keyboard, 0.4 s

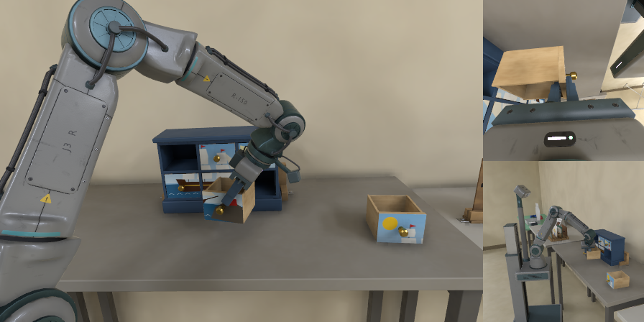R -46 299 659, -56 81 17, -30 -1 -96, 9. Base. Camera 416, -2 30 95, 100 5 0

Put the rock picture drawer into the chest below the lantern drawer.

> d70 f6 w11 q12 x9
